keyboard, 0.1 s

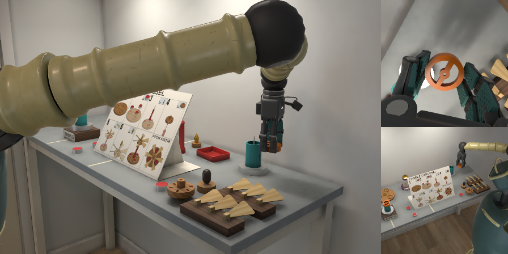R 254 336 1135, 1 100 0, -45 1 -89, 58. Camera 1317, 0 24 97, 100 0 0

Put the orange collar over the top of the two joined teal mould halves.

> a9 r8 w19 e3 x9
